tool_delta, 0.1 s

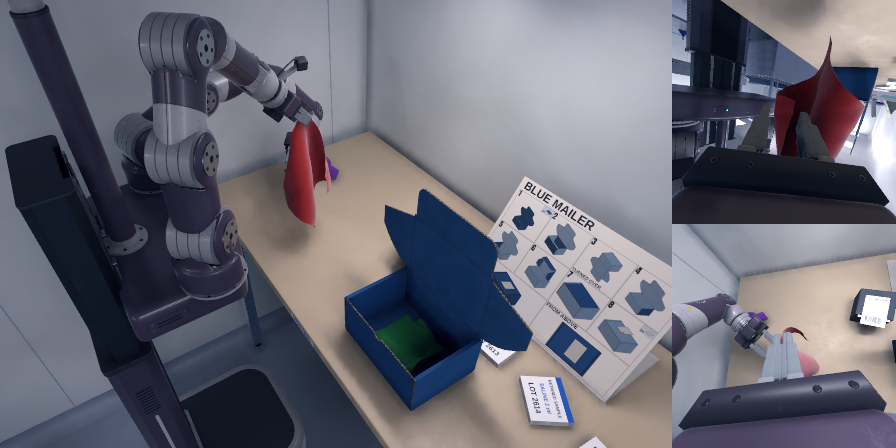R -92 573 1051, 43 74 51, 67 12 -73, 2. L -131 772 1118, -15 28 -95, 99 1 -16, 38. Base. Camera 951, -2 66 75, 100 3 0

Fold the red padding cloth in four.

R500500500500500500499 L498501520502499501500 B500500500
